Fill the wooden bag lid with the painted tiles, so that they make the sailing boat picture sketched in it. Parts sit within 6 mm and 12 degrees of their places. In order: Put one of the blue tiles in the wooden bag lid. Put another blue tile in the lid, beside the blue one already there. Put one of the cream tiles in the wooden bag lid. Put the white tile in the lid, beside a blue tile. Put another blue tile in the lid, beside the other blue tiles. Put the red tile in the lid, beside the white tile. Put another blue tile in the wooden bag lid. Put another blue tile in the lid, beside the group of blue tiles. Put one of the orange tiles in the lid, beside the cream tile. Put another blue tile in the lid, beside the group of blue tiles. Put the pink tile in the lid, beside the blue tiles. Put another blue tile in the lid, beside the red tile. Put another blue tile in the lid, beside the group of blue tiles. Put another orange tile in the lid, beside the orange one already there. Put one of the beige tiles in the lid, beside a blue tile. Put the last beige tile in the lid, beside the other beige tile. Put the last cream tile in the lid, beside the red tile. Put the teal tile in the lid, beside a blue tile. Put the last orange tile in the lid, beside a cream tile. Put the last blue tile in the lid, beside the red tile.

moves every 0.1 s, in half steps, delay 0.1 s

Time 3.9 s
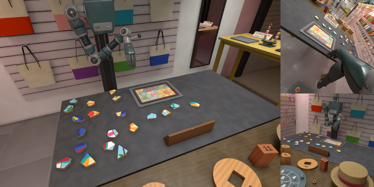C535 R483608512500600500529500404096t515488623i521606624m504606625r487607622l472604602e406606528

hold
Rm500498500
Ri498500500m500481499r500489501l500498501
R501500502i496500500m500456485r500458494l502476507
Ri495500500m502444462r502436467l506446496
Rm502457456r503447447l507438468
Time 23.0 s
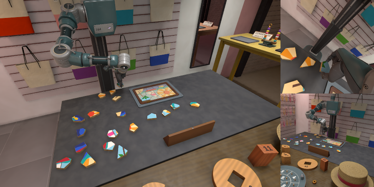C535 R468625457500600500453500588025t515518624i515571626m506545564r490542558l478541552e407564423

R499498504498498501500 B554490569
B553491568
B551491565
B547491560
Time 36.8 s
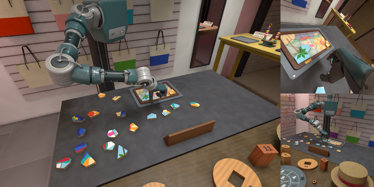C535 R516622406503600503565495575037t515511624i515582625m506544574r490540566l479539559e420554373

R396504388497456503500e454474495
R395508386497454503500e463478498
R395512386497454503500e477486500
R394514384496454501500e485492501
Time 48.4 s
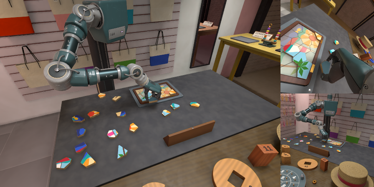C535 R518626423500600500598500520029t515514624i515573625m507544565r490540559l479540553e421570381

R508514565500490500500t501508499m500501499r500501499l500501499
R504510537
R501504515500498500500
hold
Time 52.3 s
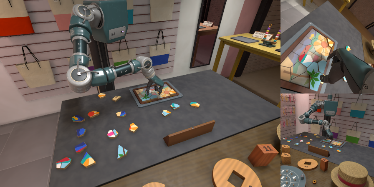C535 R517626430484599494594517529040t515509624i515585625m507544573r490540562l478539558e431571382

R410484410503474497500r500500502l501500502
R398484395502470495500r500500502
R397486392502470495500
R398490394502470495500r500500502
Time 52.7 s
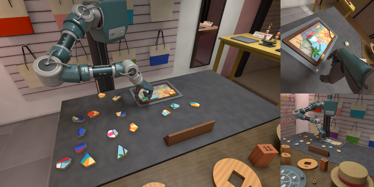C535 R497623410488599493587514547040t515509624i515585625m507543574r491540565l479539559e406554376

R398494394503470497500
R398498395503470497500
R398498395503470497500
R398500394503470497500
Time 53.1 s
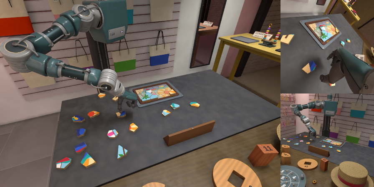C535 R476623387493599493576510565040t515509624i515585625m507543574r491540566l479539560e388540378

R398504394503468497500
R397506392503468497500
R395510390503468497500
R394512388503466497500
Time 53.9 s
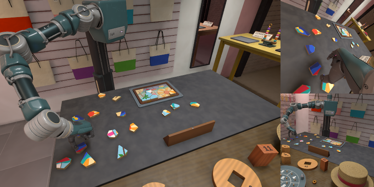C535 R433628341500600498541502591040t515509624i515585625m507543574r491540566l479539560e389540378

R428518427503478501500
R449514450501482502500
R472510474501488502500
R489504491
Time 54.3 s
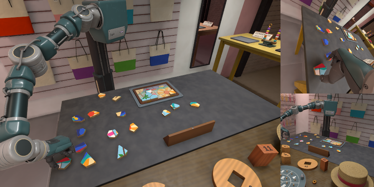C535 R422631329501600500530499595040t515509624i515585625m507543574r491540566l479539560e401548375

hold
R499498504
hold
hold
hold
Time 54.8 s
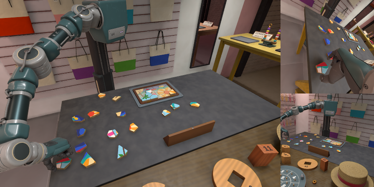C535 R421631328500600500529500596040t515509624i515585625m507543574r491540566l479539560e402548375

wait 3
R500496506
hold
R498496507
hold
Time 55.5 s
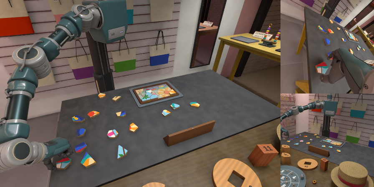C535 R421631328500600500529500596040t515509624i515585625m507543574r491540566l479539560e402548375

R500498506
R502502506500498500500t500505500i500495500
R499506504
R499514504501498502500i500495500
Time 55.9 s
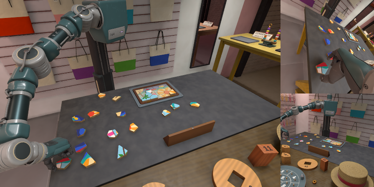C535 R421632328500600500529500596035t515512624i515581625m507543574r491540566l479539560e403549375

R498520505t500504500i500495500
R499520504500498500500i500495500
R499514504t500503500i500495500
Rt500504500i500495500
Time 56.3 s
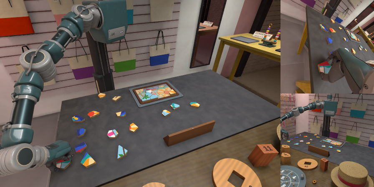C535 R421636328500600501528499596029t515516624i515576626m507543574r491540566l479539560e408552375

R500500506t500504500i500494500
Rt500501500i500498500
Rt500504499i501495499m500500499r500500499l500500499
R500492506t500507499i501493498m500500497r500500497l500500497
R500486506
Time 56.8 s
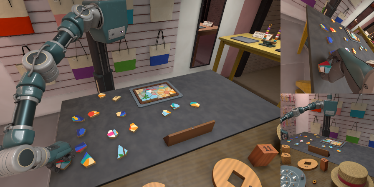C535 R421637328500600501527499596027t515516624i515573625m507543573r491540565l479539559e408552375

R501472508t501508499i501492499m500500497r500500497
R501458510m500500497r500500497l501501498
R508456518m500500497l501501498
R522466535m500500497r499500497l500501498
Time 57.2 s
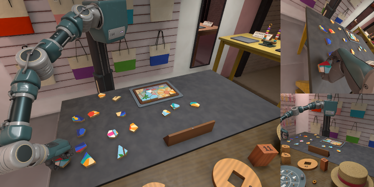C535 R421631329499600500527500596026t515517624i515573625m507543569r491540562l479540556e400547375

R546476560500498500500e452464508
R565482585m500500497r500501498l500500498
R581482605500498500500
R590484619
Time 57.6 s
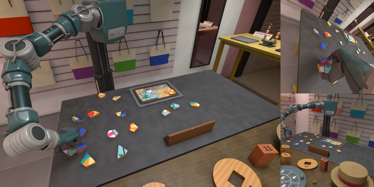C535 R430626339499600500526500596026t515517624i515573625m507543567r490540559l479540554e391541377

R596486624501496497500m500501499r499501499l500501499
R596490626
R597492623502498499500
R598494625502498499500
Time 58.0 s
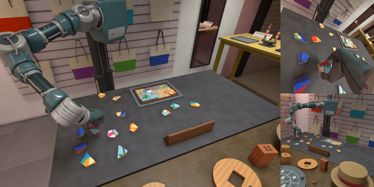C535 R451623367499600500524500597026t515517624i515573625m507544565r490541558l478541553e387538378

R598496625502496499500e534524488
R596496626e546530486
R598498625499498498500e559540486
R596502626499498498500e568550489
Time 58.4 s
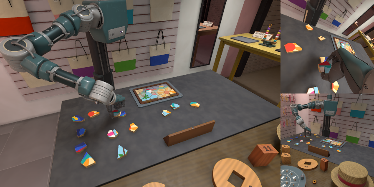C535 R471622392499600500522500597026t515517624i515573625m507544565r490541558l478541553e397545376

R596504626500496500500e581556491
R596506624e594556495
R596508624502498499500e604556502
R596512624499498498500
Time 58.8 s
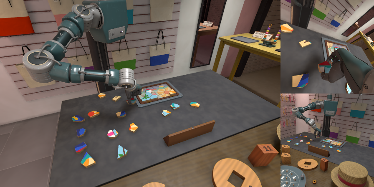C535 R488623414499600500520501598026t515517624i515573625m507544565r490541558l478541553e411554375

R596512624499496498500
R596514624
R589516617500498500500
R578516604499498498500
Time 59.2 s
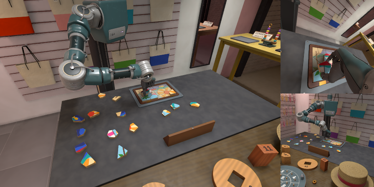C535 R511626443499600500518500598026t515517624i515573625m507544565r490541558l478541553e442568382

R557514580
R533508548
R513504521e522500509
hold
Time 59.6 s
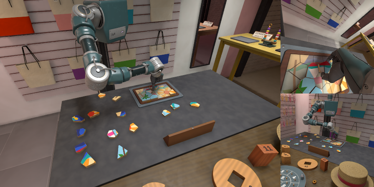C535 R522629457500600499517501598026t515517624i515573625m507544565r490541558l478541553e453572388

R501500502
hold
hold
R499500503500498500500
R499500503
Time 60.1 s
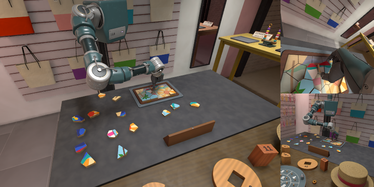C535 R522629457500600499517501599026t515517624i515573625m507544565r490541558l478541553e453572388

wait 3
R501500502
R500502500
hold
hold
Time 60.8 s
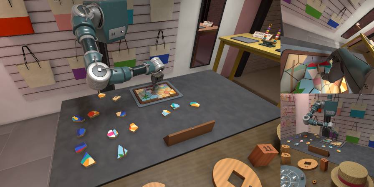C535 R522629457500600500516500599026t515517624i515573625m507544565r490541558l478541553e453572388

hold
R501502502502498499500
R501504502502496499500
R501506502
R501508502
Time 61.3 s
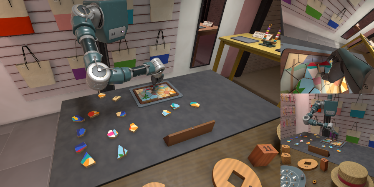C535 R522630457500600501515499599026t515517624i515573625m507544565r490541558l478541553e453572388

R499512503
R499514503
R499514503
R501512502
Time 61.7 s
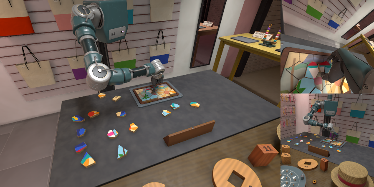C535 R522632457500600501515499599026t515517624i515573625m507544565r490541558l478541553e453573389

R499510504
R499506504
hold
R501502502
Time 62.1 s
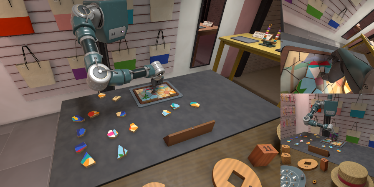C535 R522634457500600501515499599026t515517624i515573625m507544565r490541558l478541553e453574389

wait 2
Rt500506500i500495499r500501499
Rt500502500i500498500r500501500
Rt500499500i500501500r500499500
Rt500499500i500501500r500499500
Rt500498500i500502500
R499498503t500497500i500503500
R499492503t500494500i500508500m500500502r500500501l500499501
R499484503i500509500m500499505r500499504
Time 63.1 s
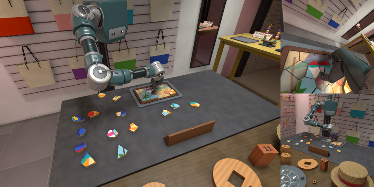C535 R522634457500600501515499599033t515513624i515577625m507544565r490541558l478541553e453574389

R499470503t500497500i500506500m500500506l501497503
R494460500m500500506r500498504l501498503
R477464489500504500500m500500505r500500502l501498503
R454474476500508500500r500500502l500500502
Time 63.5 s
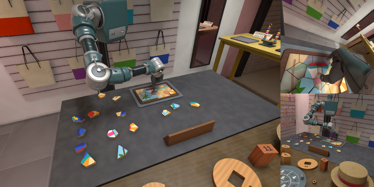C535 R520627456501600501516499599038t515510624i515583625m507544572r490539563l479538556e451571386

R419482456500512500500r500500502l500500502
R392484440500516500500r500500502
R374486429500520500500r500500502l501500502
R369490427500520500500
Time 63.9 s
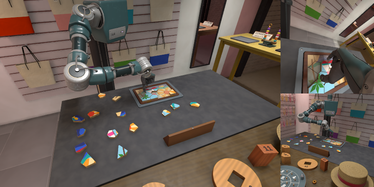C535 R500624443501600501527499596038t515510624i515583625m507544574r490540565l479538558e426565378

R369494427498520501500r500501501l500501501e340422485
R372496428499520503500l500501501e347406498
R371498426499520503500
R368502425501520502500
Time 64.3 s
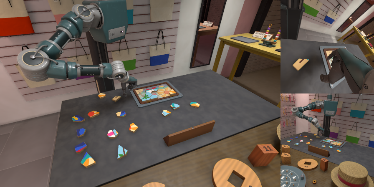C535 R473623428501600500540499591038t515510624i515583625m507544574r490540566l479539559e394547377

R368506425500520500500
R370510424498520501500
R370514424499520503500
R370516424499520503500
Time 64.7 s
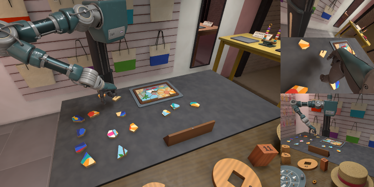C535 R449624414501600500552499586038t515510624i515583625m507544574r490540566l479539560e377529384

R370518424498520501500
R373520425498520501500
R386522433498518501500
R405520444498514501500
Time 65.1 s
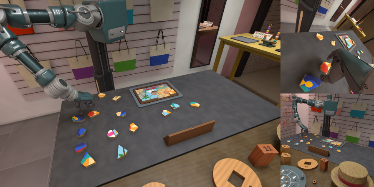C535 R419629396500600500565500576038t515510624i515583625m507544574r490540566l479539560e367511393

R437514465500508500500
R468508481500504500500
R490504497
hold
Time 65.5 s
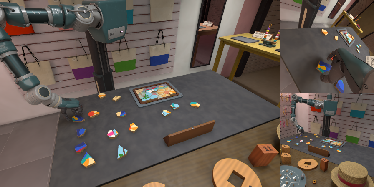C535 R410631391500600500568500573038t515510624i515583625m507544574r490540566l479539560e366511394

hold
R503500501
hold
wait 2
R503504503t500505500i500495500
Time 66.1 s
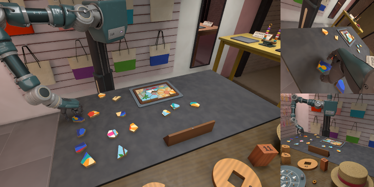C535 R410631391500600500568500573038t515510624i515583625m507544574r490540566l479539560e366511394

R504510505501498502500
R501516504i500495500
R501520502500498500500t500504500i500495500
R501518502t500504500i500495500
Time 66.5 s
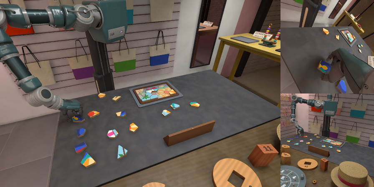C535 R410635391500600500567500574031t515515624i515577626m507544574r490540566l479539560e367513392

R501512502i500495500
Rt500504500i500495500
R503500503t500504500i500494500
Rt500504500i500497500
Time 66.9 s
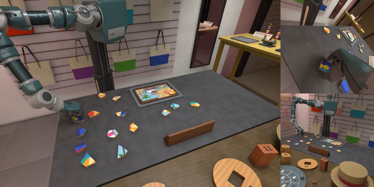C535 R410636391500600500567500574025t515518624i515572626m507544574r490540566l479539560e368515392

Ri500496499
R501492502t501507499i501493498m500500497r500500497l500500498
R501482502
R501468504t501509499i501492499m500500497r500500497l501500497
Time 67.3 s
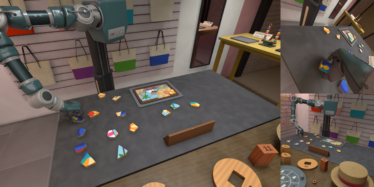C535 R411635391500600500567500574023t515519625i515571625m507544572r490540564l479539558e367513392

R506458506500498500500t500508499m500500497r500500497l501501497
R525460517500496500500m500500497
R547472532500490500500m500500497r500500497l500500498
R581480552500484500500m500500497r500500497l500500498
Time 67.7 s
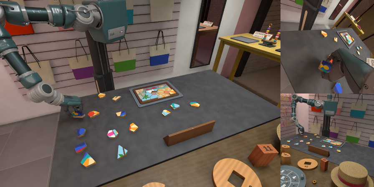C535 R415627394500600500564500576023t515519625i515571626m507544568r490540561l479540555e366509394

R608484568500478500500
R625484580501474502500m500500497r500501498l500501498
R630486582500474500500
R632488583502474499500
